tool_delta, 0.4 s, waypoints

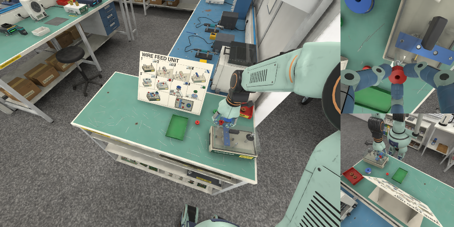R 245 562 350, -1 100 0, -34 0 -94, 19, tips 0 -17 146, 15 9 146, -15 9 146. Base. Camera 1525, 0 82 58, 100 0 0

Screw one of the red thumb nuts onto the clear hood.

R499500506500500500485t500512495i484491491m516490491
